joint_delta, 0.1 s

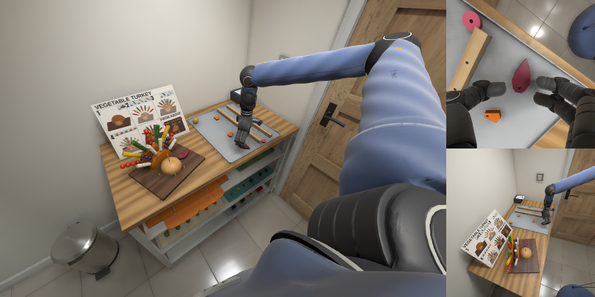R joints 112 65 -125 108 -73 4 6, 672 -511 49, 0 0 -100, -57 82 0, 45, tips 0 -35 158, 15 33 160, -15 33 160. Torso joints 706. Base. Camera 127 -51 666, 62 -37 -69, -51 -86 0

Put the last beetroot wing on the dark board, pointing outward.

R498508504507496496545499t500500500i500499500m500500500 B500500500
